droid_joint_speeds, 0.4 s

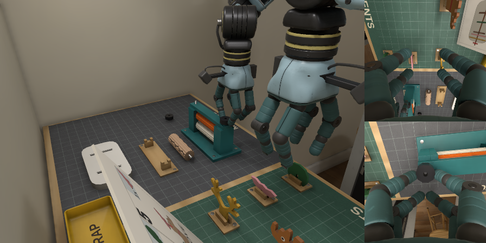R joints 38 31 -71 116 46 -97 149, 334 -69 109, 0 0 -100, 25 -97 0, 22, tips 17 -18 131, 19 19 131, -19 8 128, -19 -8 128. L joints 45 62 -63 133 -114 93 85, 335 201 191, 0 0 -100, 94 33 0, 39, tips 19 28 131, 19 -27 131, -19 -28 131, -19 28 131. Torso joints 814. Base. Camera 534 510 411, -11 -88 -46, -99 14 -3

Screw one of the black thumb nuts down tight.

[-0.09, -0.05, 0.10, 0.00, -0.07, -0.07, 0.45, 0.92, -0.002, -0.019, 0.005, 0.003, 0.026, 0.009, 0.000, 0.003, 0.001, 0.000, -0.003, 0.001, 0.00, 0.00, 0.00, 0.01, -0.01, 0.00, 0.01, 0.65, 0.000, 0.000, 0.000, 0.000, 0.000, 0.000, 0.000, 0.000, 0.000, 0.000, 0.000, 0.000, 0.001, 0.000, 0.000, 0.000]
